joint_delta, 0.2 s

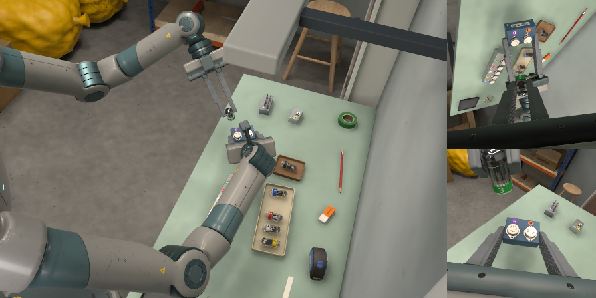R joints 47 11 -49 67 -105 49 -52, 758 92 927, 29 78 -56, 96 -27 12, 69. L joints 43 17 -14 85 -109 95 104, 705 106 1050, 13 -75 -65, 94 -12 33, 20. Torso joints 826. Camera 275 -699 1942, 30 58 -76, 91 -42 4

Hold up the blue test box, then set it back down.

R453534514618423434589490 L498491488507466493561480
